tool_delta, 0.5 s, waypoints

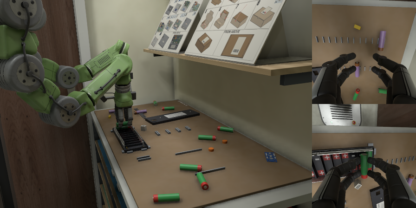R -154 367 1136, -7 97 23, -31 -24 92, 12, tips 18 -13 146, 18 15 146, -18 15 146, -18 -14 146. L -175 334 1404, 0 100 0, -32 0 95, 40, tips 18 28 147, 18 -27 147, -18 -27 147, -18 28 147. Base. Camera 1279, -1 25 97, 100 5 0

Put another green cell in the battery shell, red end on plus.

R501497505499488496489t500514494i500480491m500481491r500518492 L500500500500500500501t500500500i500498500m500498500r500501500 B500500500
